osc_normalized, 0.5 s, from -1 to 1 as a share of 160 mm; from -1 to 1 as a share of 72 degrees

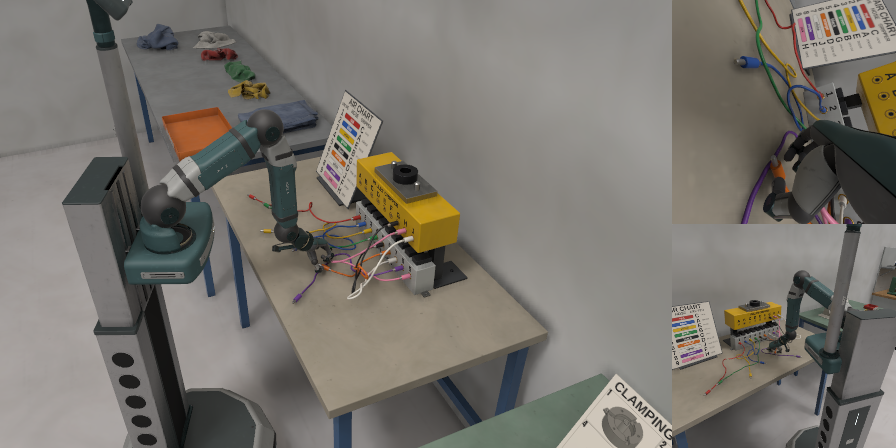R 479 240 831, 37 -22 -90, 49 87 -1, 15, tips 17 26 106, 18 69 107, 6 43 74. Base. Camera 516 -1315 2060, 0 83 -56, 100 0 -1

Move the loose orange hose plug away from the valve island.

[-0.023, -0.003, -0.051, 0.006, -0.002, -0.001, 0.69, 0.000, 0.000, 0.000, 0.000, 0.000, 0.000, 0.000, 0.000, 0.000, 0.000, 0.000, 0.000]
